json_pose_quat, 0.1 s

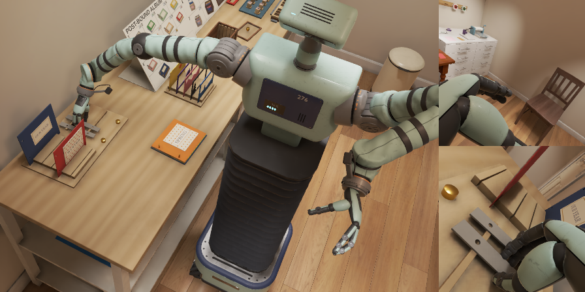R 170 -735 24, 5 0 -100, 100 0 5, 16, tips 13 24 105, 20 53 105, 5 53 105. L 497 205 498, 68 -58 -44, -61 -78 9, 81, tips 13 10 103, 18 -89 104, 3 -89 105. Base. Camera 1059 99 1322, -62 -18 -76, -41 90 11
{"right": {"position": [0.170, -0.735, 0.024], "rotation": [0.017, 0.707, 0.706, 0.019], "gripper": 0.016, "thumb": [0.013, 0.024, 0.105], "index": [0.020, 0.053, 0.105], "middle": [0.005, 0.053, 0.105]}, "left": {"position": [0.497, 0.205, 0.498], "rotation": [0.207, 0.810, -0.255, 0.486], "gripper": 0.081, "thumb": [0.013, 0.010, 0.103], "index": [0.018, -0.089, 0.104], "middle": [0.003, -0.089, 0.105]}, "base": [0.000, 0.000, 0.000]}

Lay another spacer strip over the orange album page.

{"right": {"position": [0.170, -0.735, 0.032], "gripper": 0.001, "thumb": [0.014, 0.035, 0.102], "index": [0.019, 0.047, 0.105], "middle": [0.005, 0.048, 0.103]}}
